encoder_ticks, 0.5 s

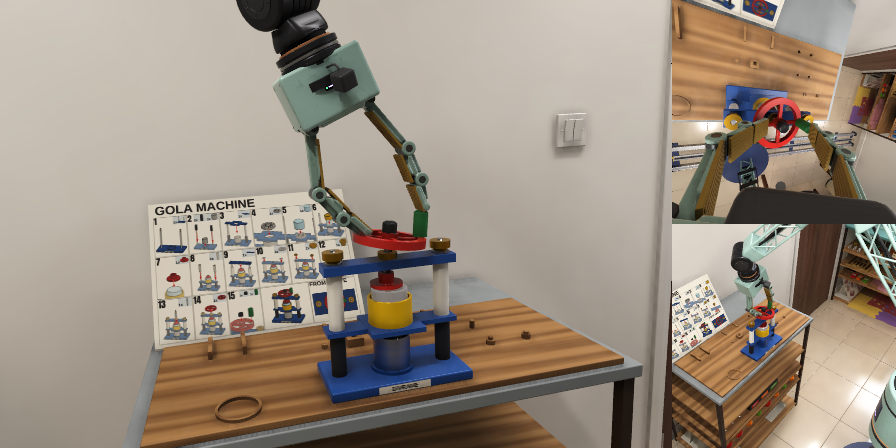R joints -2 36 100 -29 54 33, 781 -103 1147, -8 -39 -92, -19 -90 40, 101. Torso joints 234. Base. Camera 144 268 1270, 90 -41 -18, -42 -90 -6
2023,2457,3183,1720,2659,2425,101,234,0,0,2048

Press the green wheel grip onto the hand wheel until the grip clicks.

2031,2462,3187,1744,2638,2405,95,233,0,0,2048
